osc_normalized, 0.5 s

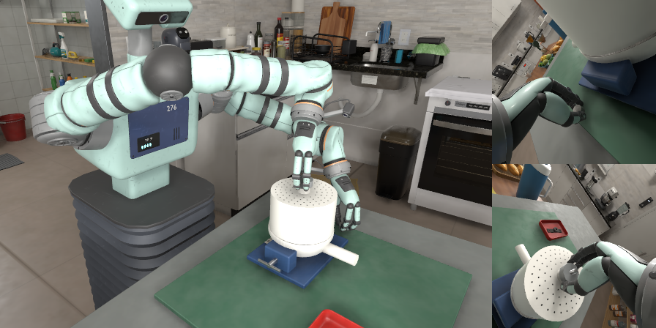R 524 25 182, 0 0 -100, 35 -94 0, 30, tips 10 17 104, 21 59 106, 5 59 106. L 557 163 25, 0 0 -100, -93 37 0, 10, tips 12 -26 104, 20 -47 106, 6 -50 105. Base. Camera 848 -534 491, -59 70 -40, 76 65 0

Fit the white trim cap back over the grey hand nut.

[-0.002, 0.003, 0.088, 0.005, 0.011, 0.036, -0.29, 0.010, -0.072, 0.001, 0.002, 0.086, -0.004, 0.000, 0.094, -0.004, 0.000, 0.001, 0.421, 0.000, 0.000, 0.000, 1.00, 0.000, 0.000, 0.000, 0.000, 0.000, 0.000, 0.000, 0.000, 0.000, 0.000, 0.000, 0.000]
